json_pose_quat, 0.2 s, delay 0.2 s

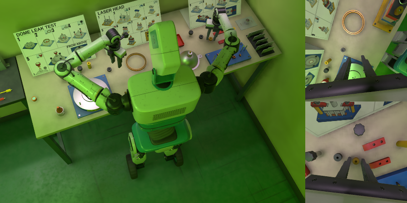R 543 -538 871, 0 0 -100, -40 -91 0, 39. L 391 167 1043, 0 0 -100, -80 -60 0, 40. Base. Camera -540 285 2506, 39 -16 -91, -28 -96 5
{"right": {"position": [0.543, -0.538, 0.871], "rotation": [0.001, 0.978, -0.207, 0.002], "gripper": 0.039}, "left": {"position": [0.391, 0.167, 1.043], "rotation": [0.001, 0.894, -0.447, -0.001], "gripper": 0.040}, "base": [0.000, 0.000, 0.000]}

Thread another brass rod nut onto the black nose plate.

{"right": {"rotation": [0.000, 0.978, -0.206, 0.002], "gripper": 0.013}, "left": {"rotation": [0.001, 0.895, -0.446, -0.001]}}
